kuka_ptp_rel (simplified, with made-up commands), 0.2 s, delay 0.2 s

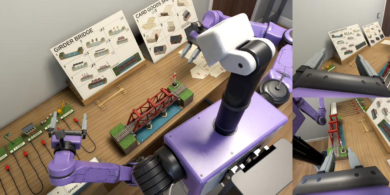R joints 101 71 82 102 119 88 -101, 466 -201 208, -13 79 -59, 99 16 0, 40. L joints 21 0 -125 138 22 129 -101, 428 382 282, 90 -43 -9, -43 -83 -36, 94. Torso joints 737. Base. Camera -117 315 964, 53 -25 -81, -53 -84 -9

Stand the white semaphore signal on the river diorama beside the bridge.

END
